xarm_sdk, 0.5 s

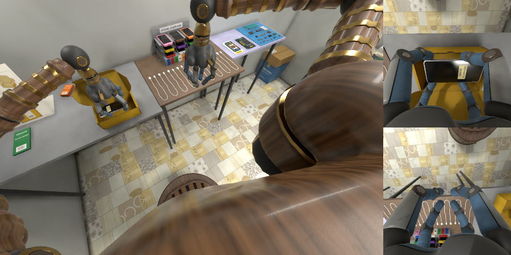R 540 -290 1052, 0 0 -100, 71 71 0, 30, tips 0 -25 179, 25 0 179, 0 25 179, -25 0 179. L 694 152 923, -1 0 -100, -75 66 1, 97, tips 0 57 178, 58 1 179, -2 -59 178, -62 -1 179. Base. Head -26 61. Camera 96 -31 1497, 43 -22 -88, -44 -90 0
right.set_servo_cartesian([539.6, -290.4, 1052.0, 179.9, -0.1, 134.9])
right.set_gripper_position(131)
right.move_thumb(0.0, -25.1, 179.2)
right.move_index(24.7, -0.2, 179.0)
right.move_middle(0.1, 24.6, 178.6)
right.move_ring(-24.9, -0.4, 178.6)
left.set_servo_cartesian([693.9, 152.3, 922.9, 179.6, -0.3, -131.7])
left.set_gripper_position(420)
left.move_thumb(0.0, 57.2, 178.4)
left.move_index(57.9, 1.0, 178.7)
left.move_middle(-1.9, -58.9, 178.4)
left.move_ring(-61.6, -0.9, 178.7)
base.move(0.0, 0.0, 0.0)
head.move(-26.4, 60.8)

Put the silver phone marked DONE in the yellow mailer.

right.set_servo_cartesian([539.4, -289.9, 1052.3, 179.9, -0.1, 134.9])
right.set_gripper_position(132)
right.move_thumb(0.0, -25.2, 179.2)
right.move_index(24.8, -0.2, 179.0)
right.move_middle(0.1, 24.7, 178.6)
right.move_ring(-25.0, -0.4, 178.6)
left.set_servo_cartesian([708.9, 149.4, 920.4, 180.0, 0.0, -131.4])
left.set_gripper_position(354)
left.move_thumb(0.0, 45.5, 175.3)
left.move_index(39.9, -9.4, 173.7)
left.move_middle(9.1, -40.8, 174.3)
left.move_ring(-43.6, 9.3, 174.6)
